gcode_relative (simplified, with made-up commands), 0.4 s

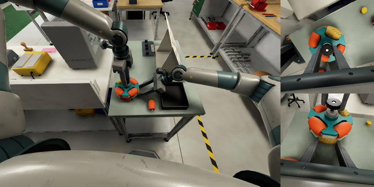R 521 71 24, -8 76 -64, 100 10 0, 55. L 513 149 117, 0 0 -100, 99 -12 0, 39. Base. Head 8 56. Camera 127 10 589, 55 8 -83, 15 -99 0

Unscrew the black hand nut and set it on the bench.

T1 G91 G1 X0.0 Y0.0 Z0.0 A0.0 B0.0 C0.0 S45.0
T2 G91 G1 X0.2 Y-0.2 Z2.9 A-0.1 B0.1 C0.2 S25.6
